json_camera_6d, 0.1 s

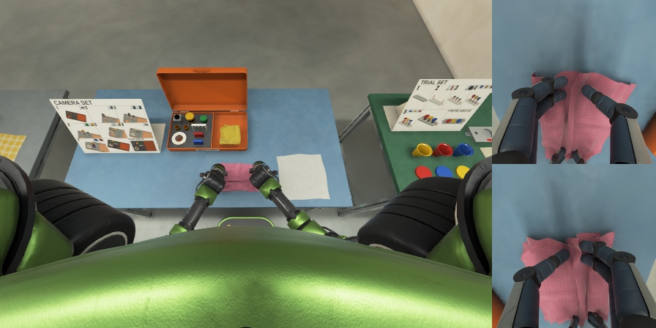R 62 78 975, 0 39 92, -2 92 -39, 14, tips 0 -15 144, 12 17 146, -12 17 146. L -127 82 972, 0 32 95, 1 -95 32, 21, tips 0 20 145, 12 -18 146, -12 -18 146. Base. Head 0 69. Camera 953, 0 -36 -93
{"right": {"position": [0.062, 0.078, 0.975], "rotation": [1.000, 0.017, -0.004, -0.017, 0.920, -0.393], "gripper": 0.014, "thumb": [0.000, -0.015, 0.144], "index": [0.012, 0.017, 0.146], "middle": [-0.012, 0.017, 0.146]}, "left": {"position": [-0.127, 0.082, 0.972], "rotation": [-1.000, -0.011, 0.005, 0.012, -0.949, 0.316], "gripper": 0.021, "thumb": [0.000, 0.020, 0.145], "index": [0.012, -0.018, 0.146], "middle": [-0.012, -0.018, 0.146]}, "base": [0.000, 0.000, 0.000], "head": [0.000, 1.199]}

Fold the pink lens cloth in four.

{"right": {"position": [0.062, 0.080, 0.977], "rotation": [1.000, 0.016, -0.005, -0.017, 0.919, -0.394], "gripper": 0.018, "thumb": [0.000, -0.018, 0.145], "index": [0.012, 0.017, 0.146], "middle": [-0.012, 0.017, 0.147]}, "left": {"position": [-0.127, 0.077, 0.971], "rotation": [-1.000, -0.009, 0.011, 0.012, -0.966, 0.258], "gripper": 0.033, "thumb": [0.000, 0.026, 0.146], "index": [0.012, -0.026, 0.147], "middle": [-0.012, -0.026, 0.147]}, "base": [0.000, 0.000, 0.000], "head": [0.000, 1.197]}
